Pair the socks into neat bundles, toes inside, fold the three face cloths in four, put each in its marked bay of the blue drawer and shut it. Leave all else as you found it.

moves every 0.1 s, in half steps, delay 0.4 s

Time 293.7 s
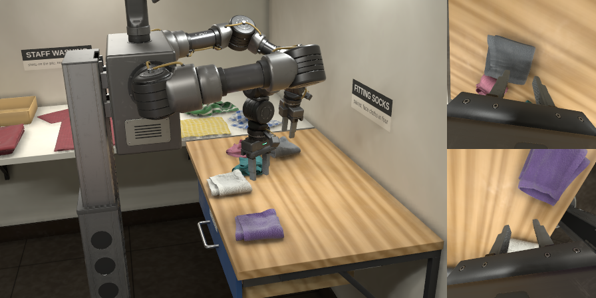C522 R523675624500600500427500432047e549578578 L559680734492598519538521410048e513580733

L498506500
L498514500
L496528502
L494538502502500500497
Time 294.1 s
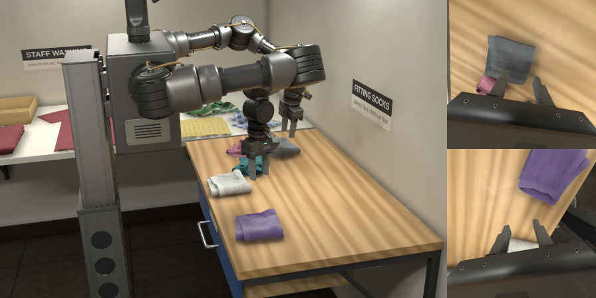C522 R523675624500600500427500432047e549578578 L558680734492598519538521410048e513580733

L494546502
L496546502502502500500e502542498
L498546502e502546498
L498546502502500500500
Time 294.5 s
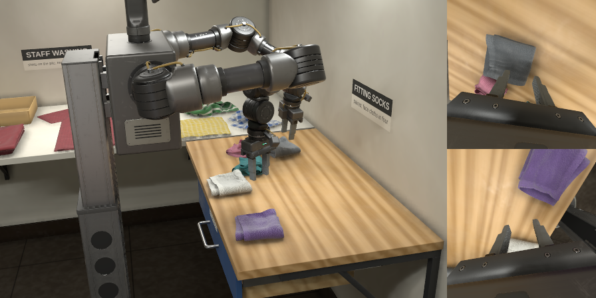C522 R523675624500600500427500432047e549578578 L558684734492598519538521410048e513584733

L500548500
L500544500
L498534500
L500520498
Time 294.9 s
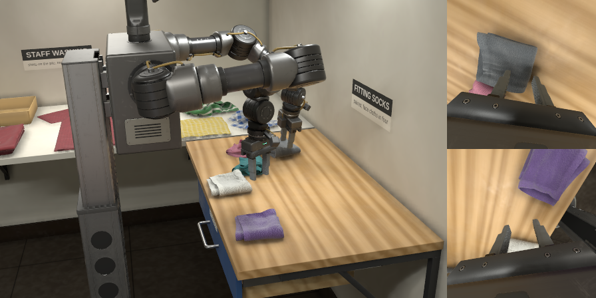C522 R523675624500600500427500432047e549578578 L557693735491598520538522410045e514592732

L500510498
L500504500
hold
hold
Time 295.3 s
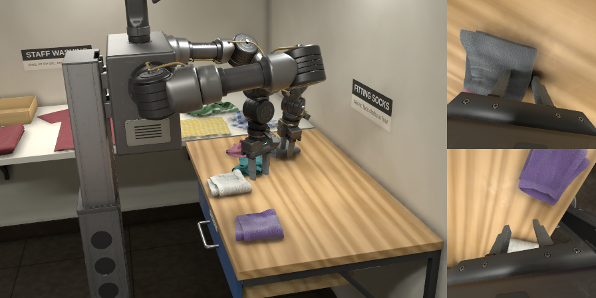C522 R523675624500600500427500432047e549578578 L557701735491597521538523410045e515598730

L498502502502500502493
L498502506506500504487
L498502508510500505500
L498500506510500505490
L496500506512500505500
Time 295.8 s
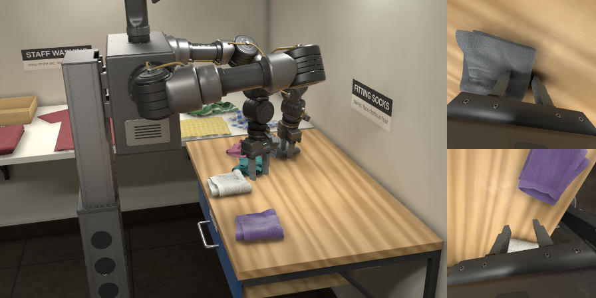C522 R523675624500600500427500432047e549578578 L557702734491597521538523410045e515598729

L496502508514500507494
L496502508518500507500
L498502508520500507490
L496500506516500507500
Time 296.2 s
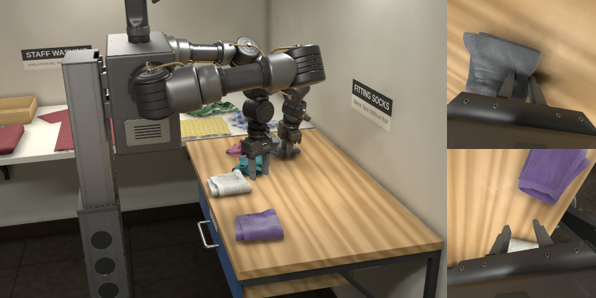C522 R523675624500600500427500432047e549578578 L556702736488595528537530412027e517599725

L496500504
hold
L498502504
L500502502500500500492
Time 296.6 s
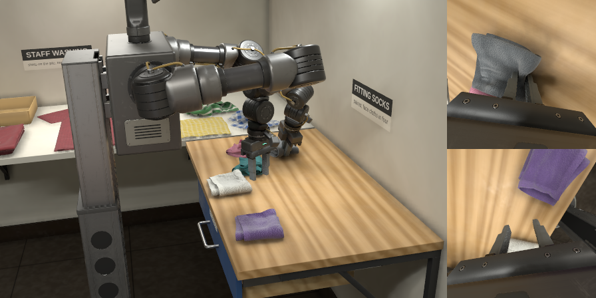C522 R523675624500600500427500432047e549578578 L556702737484591539535542416015e520602717

L500500502500500500492
L500502500500500500494
L500502500498500500494
L500504500498500500494
